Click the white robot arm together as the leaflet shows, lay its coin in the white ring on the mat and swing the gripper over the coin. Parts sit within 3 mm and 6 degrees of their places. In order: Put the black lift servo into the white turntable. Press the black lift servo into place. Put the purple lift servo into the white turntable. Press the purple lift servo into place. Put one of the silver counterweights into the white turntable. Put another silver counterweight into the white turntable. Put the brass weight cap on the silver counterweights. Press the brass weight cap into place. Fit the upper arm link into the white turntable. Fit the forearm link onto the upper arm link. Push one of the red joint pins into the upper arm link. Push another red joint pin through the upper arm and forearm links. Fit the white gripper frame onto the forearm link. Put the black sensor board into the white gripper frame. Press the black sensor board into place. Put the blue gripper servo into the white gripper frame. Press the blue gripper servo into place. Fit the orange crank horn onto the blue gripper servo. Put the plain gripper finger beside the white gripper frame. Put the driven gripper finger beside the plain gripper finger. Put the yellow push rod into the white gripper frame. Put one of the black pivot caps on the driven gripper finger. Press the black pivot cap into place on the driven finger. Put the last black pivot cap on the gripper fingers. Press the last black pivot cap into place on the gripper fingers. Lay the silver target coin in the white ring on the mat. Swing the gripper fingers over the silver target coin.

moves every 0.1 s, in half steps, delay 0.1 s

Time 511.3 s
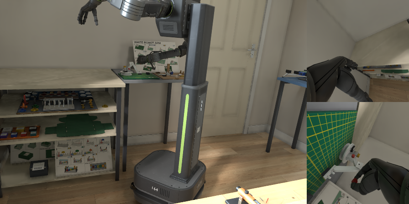C517 R478574758485532594401501484003t513527604i513549606m506537553r491536547l482535543e573535748 L416502609500600500587500450081t513510603i518411604m503410605r489410602l476412586e479482540

R442522458520472506500
R460520474514480503500
R477516492
R490512501
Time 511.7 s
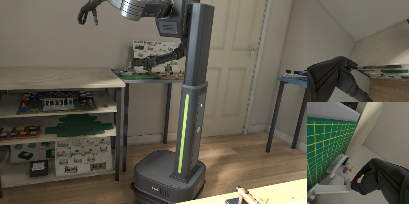C517 R467576751469518593405501468003t513527604i513548606m506537552r491536547l482535543e567539745 L416502609500600500587500450081t513510603i518411604m503410605r489410602l476412586e479482540

R498506504500496502500
hold
hold
hold
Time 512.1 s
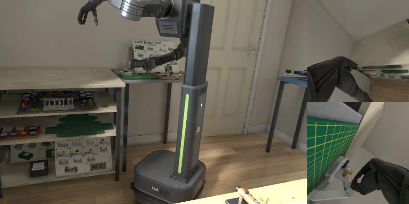C517 R465578750466517593406501465003t513527604i513548606m506537552r491536547l482535543e566539744 L416502609500600500587500450081t513510603i518411604m503410605r489410602l476412586e479482540

hold
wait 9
R504490498
R504482498500502502500
R504486500
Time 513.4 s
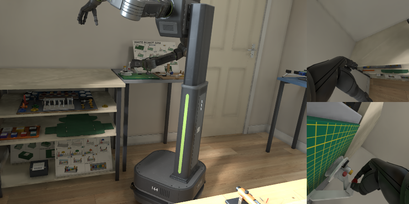C517 R465577750466517592406501465003t513527604i513548606m506537552r491536547l482535543e566539745 L416502609500600500587500450081t513510603i518411604m503410605r489410602l476412586e479482540

R502494504
hold
hold
R502500502
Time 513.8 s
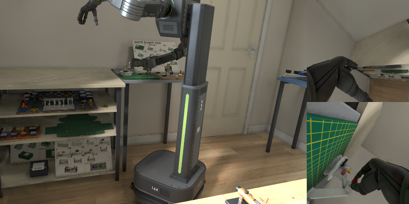C517 R465576751467517593406500466003t513527604i513548606m506537552r491536547l482535543e566539745 L416502609500600500587500450081t513510603i518411604m503410605r489410602l476412586e479482540

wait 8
R500500502
R498500502498502502500
R498498504498504502500
hold
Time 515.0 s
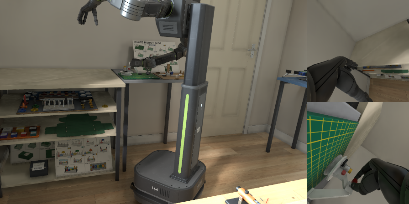C517 R465576751467517593406500466003t513527604i513548606m506537552r491536547l482535543e566539745 L416502609500600500587500450081t513510603i518411604m503410605r489410602l476412586e479482540

hold
R502500502
R502500504
R500500504
R499498506t500511497i502490497
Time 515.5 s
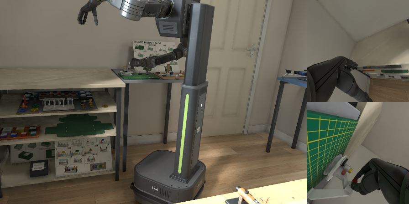C517 R465576751468517593405499468003t513527604i513548606m506537552r491536547l482535543e565539744 L416502609500600500587500450081t513510603i518411604m503410605r489410602l476412586e479482540

hold
R501498506
R499500510
R499500512
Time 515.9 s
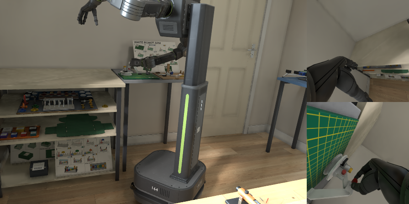C517 R464576752468517593405499468003t513528604i514549606m506537552r491536547l482535543e565539744 L416502609500600500587500450081t513510603i518411604m503410605r489410602l476412586e479482540

R499500514
R499500514
R499498514
R497498514
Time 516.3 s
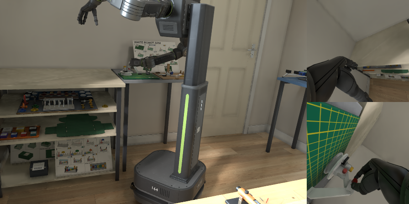C517 R464576754468517593405499468003t513528604i514549606m506537552r491536547l482535543e565539745 L416502609500600500587500450081t513510603i518411604m503410605r489410602l476412586e479482540

R497498514
R496500516
R496500516
R499498514
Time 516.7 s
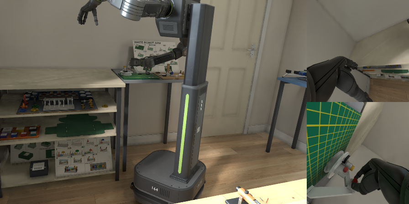C517 R463576756468517593405499468003t513528604i514549606m506537552r491536547l482535543e564538746 L416502609500600500587500450081t513510603i518411604m503410605r489410602l476412586e479482540

R499498508
R502500500
R502500500
Rt502510497i501489496
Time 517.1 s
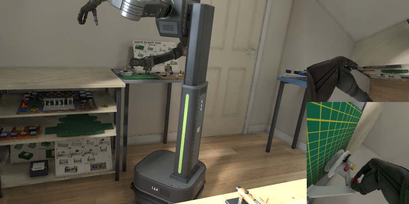C517 R463576757468517593405499468003t513528604i514549606m506537552r491536547l482535543e564538746 L416502608500600500587500450081t513510603i518411604m503410605r489410602l476412586e479482540

hold
hold
hold
hold
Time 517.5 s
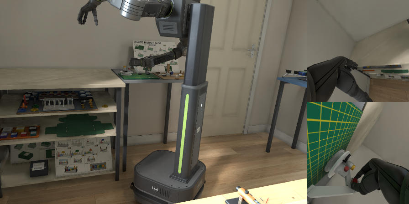C517 R463576757468517593405499468003t513527604i513549606m506537552r491536547l482535543e564538746 L416502609500600500587500450081t513510603i518411604m503410605r489410602l476412586e479482540

Rt501509498i501491497
R502498500t500504499i500496499
Rt500499500i500501500
Rt500499500i500501500
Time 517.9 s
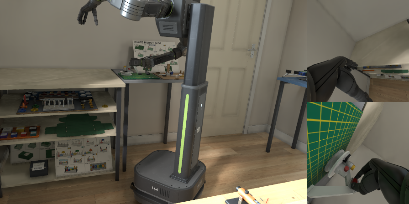C517 R463576757468517593405499468003t513527605i513549606m506537552r491536547l482535543e564538746 L416502609500600500587500450081t513510603i518411604m503410605r489410602l476412586e479482540

Rt500498500i500502500
Rt500498500i500502500
Rt500496500i500504500
hold
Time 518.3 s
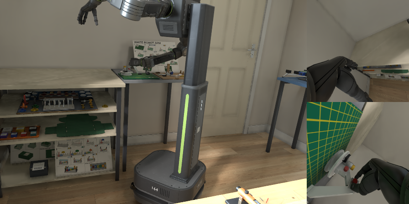C517 R463576757468517593405499468007t513525605i513551606m506537552r491536547l482535543e564538746 L416502609500600500587500450081t513510603i518411604m503410605r489410602l476412586e479482540

Rt500496500
hold
hold
R504498498t500501500i499501500m500499504r500498502l500499503
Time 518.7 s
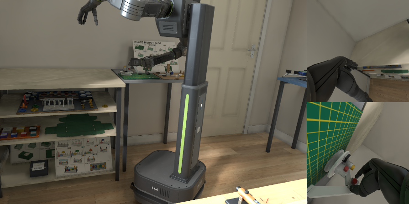C517 R463576757468517593405499468012t513521605i513554606m506537552r491536547l482535543e564538746 L416502609500600500587500450081t513510603i518411604m503410605r489410602l476412586e479482540

R505498494t500503500m500499506r500498503
R505500488i500500499m500499505r500498506l501498505
R506500482
R500500482m499500502l500500502
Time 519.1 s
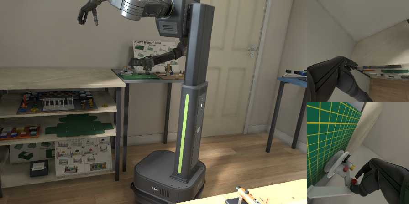C517 R463576756468517593405499468010t513523605i513555606m506536558r491534552l482533547e564538746 L416502609500600500587500450081t513510603i518411604m503410605r489410602l476412586e479482540

R492498483r500500502l500500501
R485500489m500500502l500500501
R487500493m500500502r500500502
R490500499l500500501
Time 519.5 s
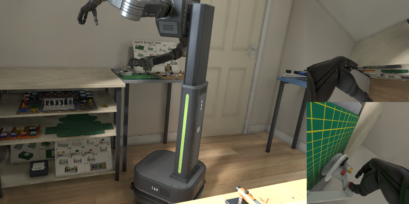C517 R461576754468517593405499468009t513523605i513555605m505536560r491534554l482533549e563539744 L416502609500600500587500450081t513510603i518411604m503410605r489410602l476412586e479482540

R493498505m500500502
R497498510l501500501
hold
R501500508m500501501
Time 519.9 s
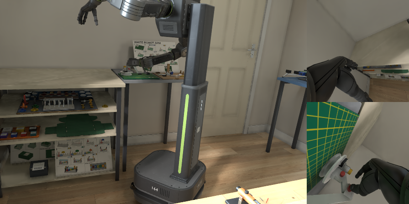C517 R460576754468517593405499468009t513523605i513555605m505536562r491534556l482533550e562540744 L416502608500600500587500450081t513510603i518411604m503410605r489410602l476412586e479482540

Rt499501500
R502500504
R504500498
R507498491
R507494485
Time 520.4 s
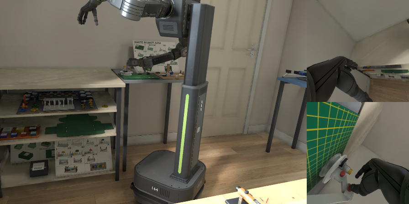C517 R460576754468517593405499468009t513524605i513555605m505537562r491534556l482533550e562540744 L416502608500600500587500450081t513510603i518411604m503410605r489410602l476412586e479482540

R508494483
R507494489
hold
hold
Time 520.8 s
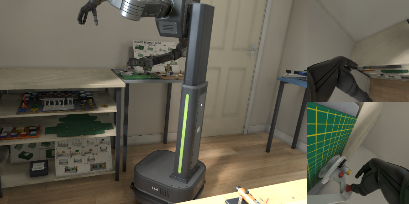C517 R461575751468517593405499468009t512524605i513555605m505537562r491534556l482533550e562540743 L416502609500600500587500450081t513510603i518411604m503410605r489410602l476412586e479482540

hold
R506488497498502500500t500497500i499502500
R513478493494506499500t500492500i499507500
R534466503484514496500t500487500i500513500
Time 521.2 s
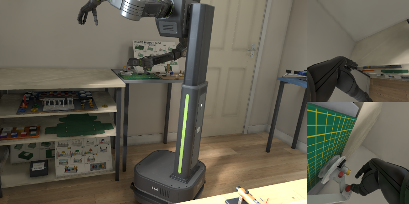C517 R461575751468517593405499468009t512524605i513555605m505537562r491534556l482533550e563540743 L416502609500600500587500450081t513510603i518411604m503410605r489410602l476412586e479482540

R554462519474524494500t500483500i500517500
R575464537463536492500t500485500i500515500
R588470549454544494500
R592478551448548495500e554488505
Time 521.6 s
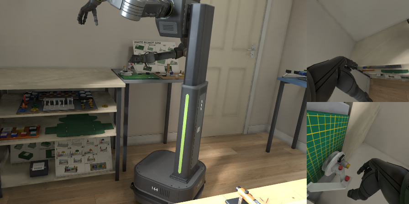C517 R468570753479529593402499478034t512508605i512572605m505537563r491534556l482533550e568539745 L416502608500600500587500450081t513510603i518411604m503410605r489410602l476412586e479482540

R594484549446550497500e558496485
R590488549446552501500e560506466
R588490549445552505500e557514451
R586492550445552509500e554518441
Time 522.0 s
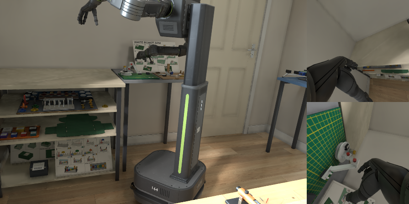C517 R482568761502555584400498504041t512503605i512576605m505537563r491534556l482533550e577537744 L416502609500600500587500450081t513510603i518411604m503410605r489410602l476412586e479482540

R588494551447552511500e549514446
R588494551448552515500
R588496551450552519500
R586496550452552523500
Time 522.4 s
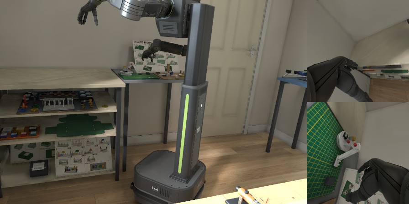C517 R496568767518577561405498531041t512503605i512576605m505537563r491534556l482533550e585539736 L416502609500600500587500450081t513510603i518411604m503410605r489410602l476412586e479482540

R588498551451554525500
R590498551453552530500e559474488
R590500551455552532500e564472482
R592506551458552536500e563474470
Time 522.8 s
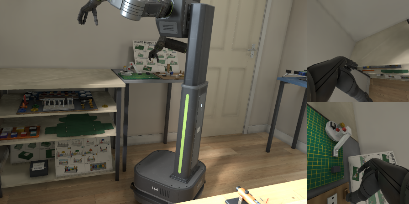C517 R509568774520592533418498557041t512503605i512576605m505537563r491534556l482533550e593536734 L416502609500600500587500450081t513510603i518411604m503410605r489410602l476412586e479482540

R592512549462552539500
R596522549464552541500
R596534549468550541500
R592550547472548542500
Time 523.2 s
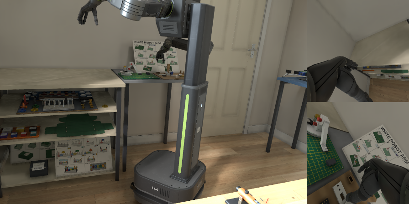C517 R522570781505600507437498577041t512503605i512576605m505537563r491534556l482533550e603533728 L416502609500600500587500450081t513510603i518411604m503410605r489410602l476412586e479482540

R581564540478546540500
R560570528482540536500
R539568516487532529500
R521558508492520519500
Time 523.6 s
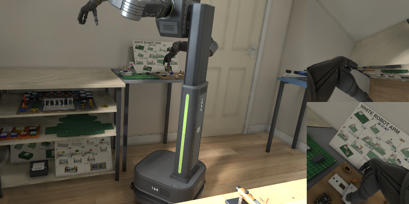C517 R534579787483598494458498591041t512503605i512576605m505537563r491534556l482533550e607533718 L416502609500600500587500450081t513510603i518411604m503410605r489410602l476412586e479482540

R510544503
hold
hold
R500504500
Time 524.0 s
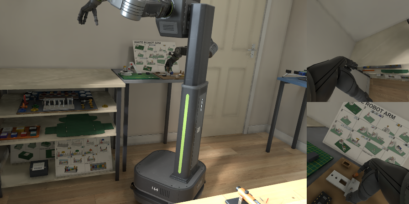C517 R537587788475596492466499594041t512503605i512576605m505537563r491534556l482533550e606535714 L416502609500600500587500450081t513510603i518411604m503410605r489410602l476412586e479482540

hold
hold
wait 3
R502510500500502500500
R502522500
